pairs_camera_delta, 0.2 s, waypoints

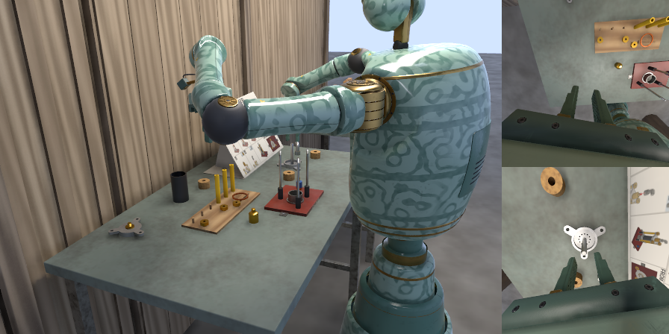R 175 -120 1795, 4 93 36, -91 -11 40, 33. L -98 -81 1126, 4 93 36, 68 -29 67, 26. Base. Camera 654, -4 -93 -36

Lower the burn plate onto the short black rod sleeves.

R: position x=-2 y=+23 z=+0 rotation rx=+0.0 ry=+0.0 rz=+0.1 | L: position x=+0 y=+0 z=+0
